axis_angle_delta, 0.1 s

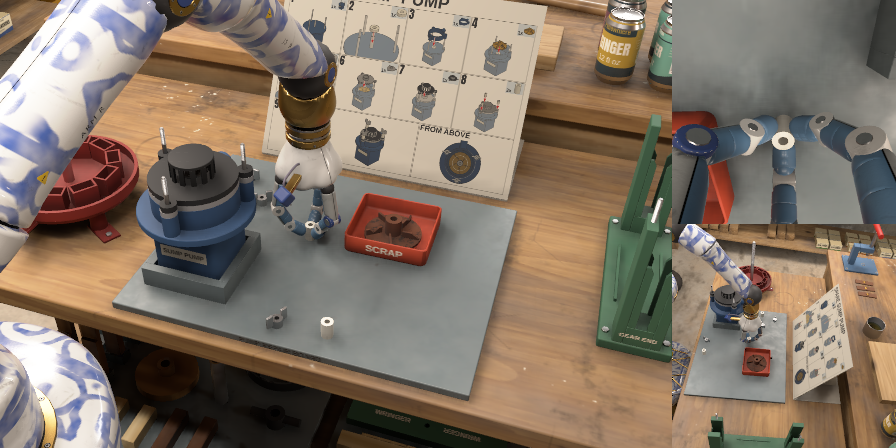R 579 -149 834, 1 0 -100, 52 86 0, 10, tips 0 -14 145, 11 7 145, -11 6 145. Base. Camera -247 -452 1530, 75 24 -62, 31 -95 1

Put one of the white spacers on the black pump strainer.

position: 0.0 0.0 0.9; gripper: 0.0; thumb: 0.0 0.8 -0.3; index: -1.1 -0.7 -0.6; middle: 1.0 -0.6 -0.6
